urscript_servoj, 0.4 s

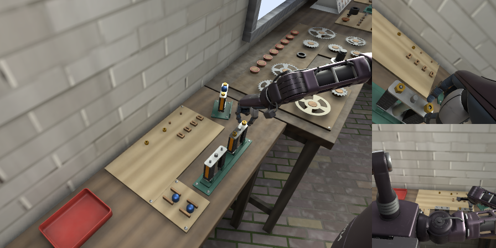R joints 109 82 -123 128 49 -56 64, 436 -300 974, 1 0 -100, 100 -8 1, 8, tips 8 25 105, 18 53 106, 6 38 58, -9 35 52, -18 34 47. Torso joints 694. Base. Camera 223 276 1536, 44 -56 -70, -79 -62 1
servoj([1.8950, 1.4278, -2.1381, 2.2256, 0.8559, -0.9860, 1.1235])
rq_move(231)
set_thumb([0.008, 0.025, 0.105])
set_index([0.018, 0.053, 0.106])
set_middle([0.006, 0.038, 0.058])
set_ring([-0.009, 0.035, 0.052])
set_little([-0.018, 0.034, 0.047])
set_torso([0.694])
set_base([0.000, 0.000, 0.0000])

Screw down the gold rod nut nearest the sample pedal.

rq_move(255)
set_thumb([0.009, 0.039, 0.104])
set_index([0.019, 0.040, 0.104])
set_middle([0.006, 0.038, 0.057])
set_ring([-0.009, 0.034, 0.052])
set_little([-0.017, 0.034, 0.047])
